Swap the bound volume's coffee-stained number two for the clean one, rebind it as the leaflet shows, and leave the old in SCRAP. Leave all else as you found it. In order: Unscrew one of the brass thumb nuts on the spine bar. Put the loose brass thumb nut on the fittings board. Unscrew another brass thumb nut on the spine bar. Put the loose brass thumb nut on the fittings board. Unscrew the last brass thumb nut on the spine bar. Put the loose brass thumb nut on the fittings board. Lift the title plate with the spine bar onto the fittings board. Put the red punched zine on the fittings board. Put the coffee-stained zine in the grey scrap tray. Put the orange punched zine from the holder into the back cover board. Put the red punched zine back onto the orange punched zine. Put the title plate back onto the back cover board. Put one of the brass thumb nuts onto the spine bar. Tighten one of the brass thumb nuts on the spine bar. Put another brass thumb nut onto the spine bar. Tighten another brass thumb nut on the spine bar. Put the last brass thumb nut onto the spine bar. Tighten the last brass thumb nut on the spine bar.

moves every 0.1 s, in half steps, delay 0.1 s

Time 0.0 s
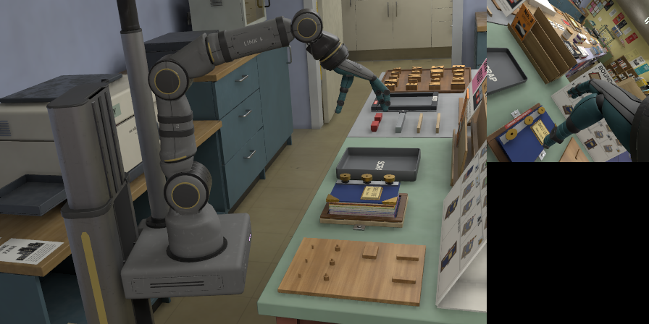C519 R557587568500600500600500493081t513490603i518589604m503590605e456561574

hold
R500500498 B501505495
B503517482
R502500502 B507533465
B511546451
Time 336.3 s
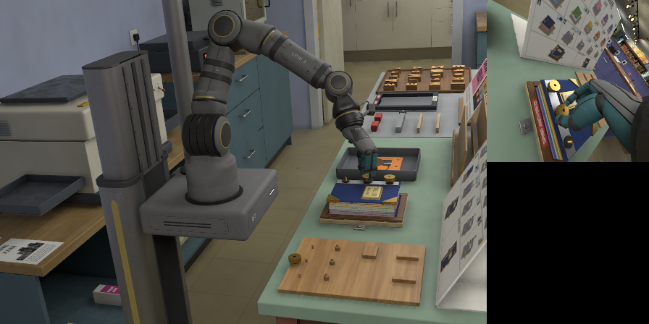C519 R559628570500600500522500403011t512523604i514554605m505538552e488547628

R500500500500576502500
R502500500500576502500
R500500498500576500500t503513497i501488496e564546505
R502500498500576500500
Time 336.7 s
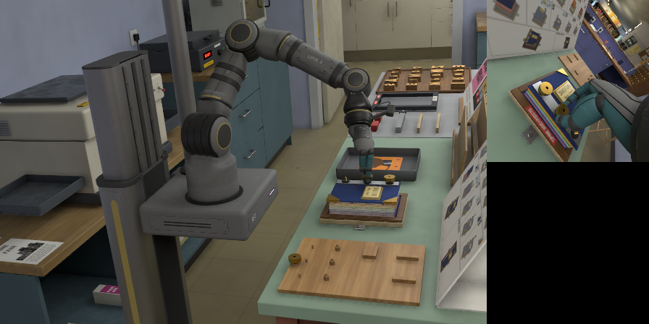C519 R559628570500600500481500402011t512523604i514554605m505538552e498555634

R500500498502578500500
R500500498502578500500
R500500498502578500500
R500500498500576500500
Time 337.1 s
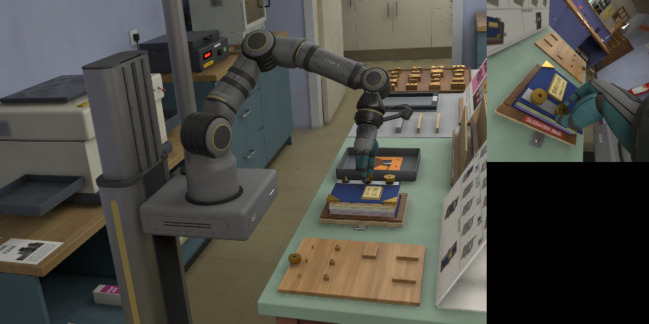C519 R559628570500600500442500418010t512523604i513555605m505538552e508562633

R500500498500576500500
R500500498500576500500e550532458
R500500498500576500500
R500500498502578500500
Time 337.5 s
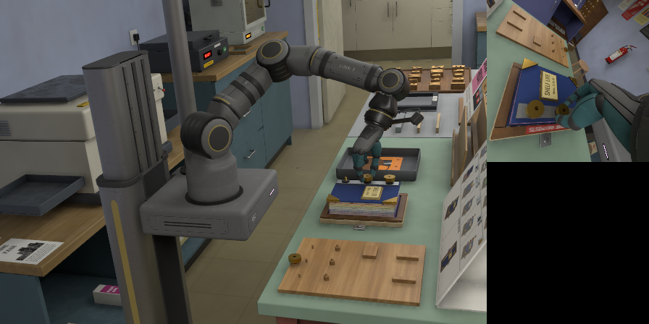C519 R559628570500600500414500448010t512523604i513555605m505538552e516569629

R500498498502566500500
R500498498502546500500
hold
hold
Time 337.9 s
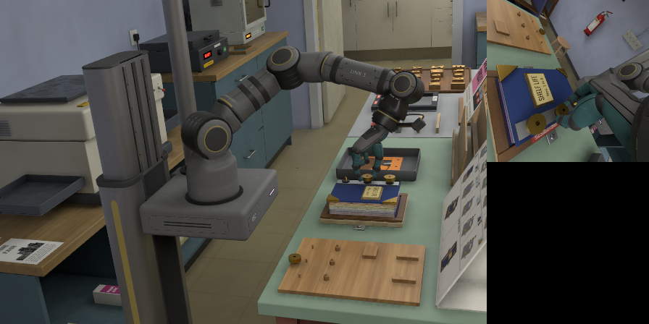C519 R560628570500600500401500483010t511524604i513555605m505538552e521572622

R500500496500502500500t506512496
hold
hold
R500498496500484500500t503507498i501493498
R500498496500466500500t500501500i500499500
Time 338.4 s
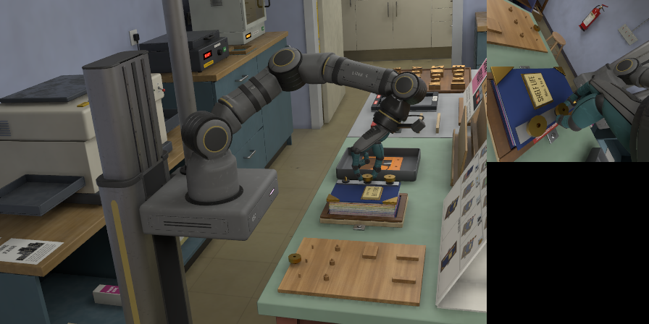C519 R560628570500600500401500487010t512524604i513555605m505538552e522573622

R500498496500440500500t499499500i500501500
R500498496500418500500t499498500i500501500e456466546
R500500496500396500500t500498500i500501500
R500500498500380500500t500497500i500502500
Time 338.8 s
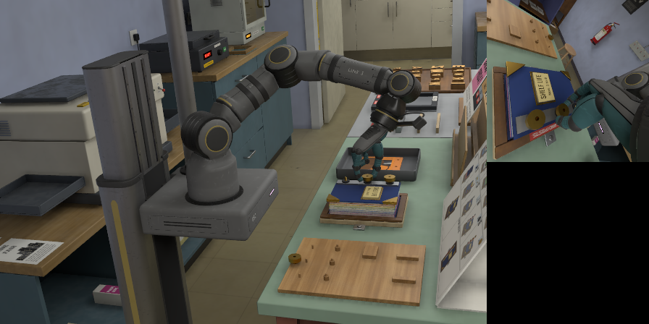C519 R560628570500600500407500463013t511522604i512557605m505538552e519571626

R498498500500370500500e404430546
R498498500500368500500t501498500i500502500m500499504
R498500500498376500500m500499505
R500502500498394500500i500501500m500500505
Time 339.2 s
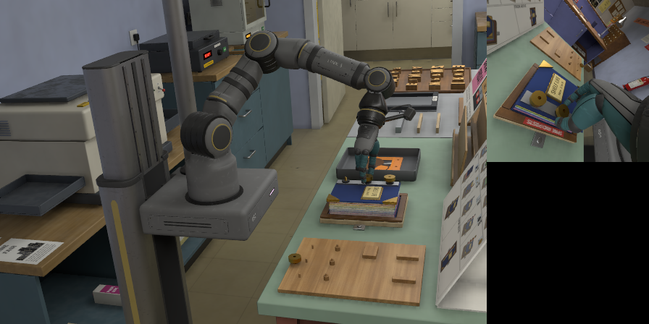C519 R560628570500600501449501414016t511519604i512559605m505538553e506561633

R500502500498428500500t501499500m500500505
R500502500500460500500m500500505
Rm500499503
Rm500500502
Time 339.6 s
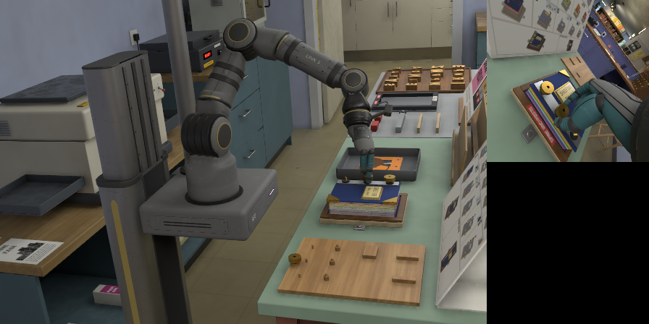C519 R559628570500600500493500400017t512519604i513560605m505537560e495553633

Rm500500502
hold
Rm500500501
hold
hold
R500498496
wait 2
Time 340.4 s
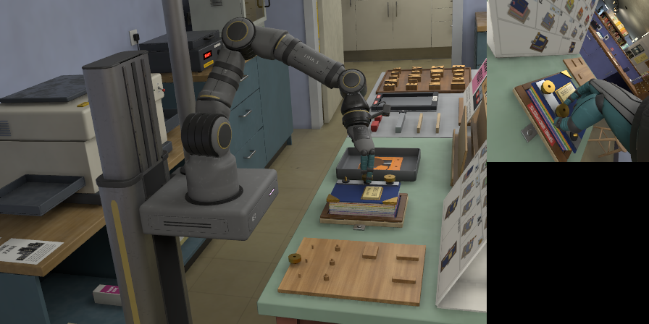C519 R560628570500600500496500400017t512518604i513560605m505536562e495553633

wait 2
Rt500504501i500495500
R500500498500502500500
R500500498500506500500t500504500i500494500
R500500498500508500500t500506500i500494500
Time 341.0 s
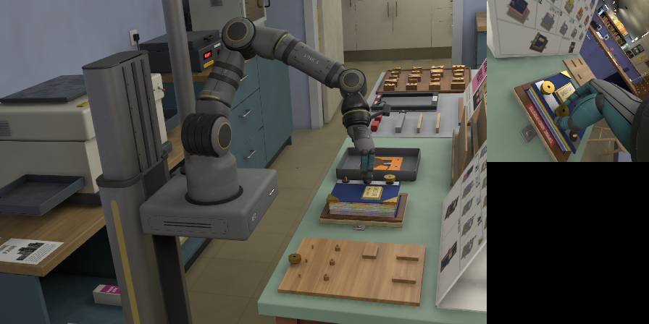C519 R560628570500600500496500400014t512521605i513557606m505536562e495553633

R500500498500514500500t500501500i500494500
R500500500500522500500t501504499i501496499
R500500500500542500500t501509497i501491497m500500498e532522503
R500500500500562500500t501515496i502487495m500500497
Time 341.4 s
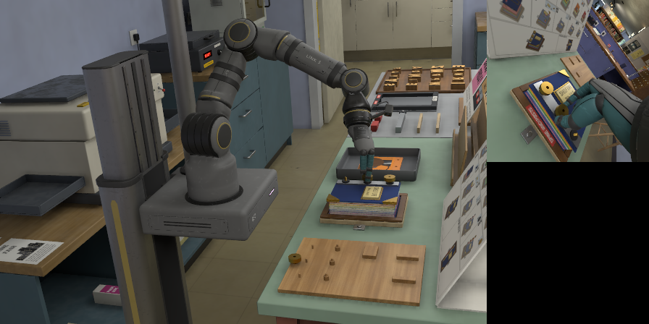C519 R559628570500600500489500401011t512521605i513554606m505536562e496554634

R500500500500576500500t502514496
R500500498500580500500t503515496i502486495m500500497
R500500498500578500500m500500497
R500500498502578500500t505515496
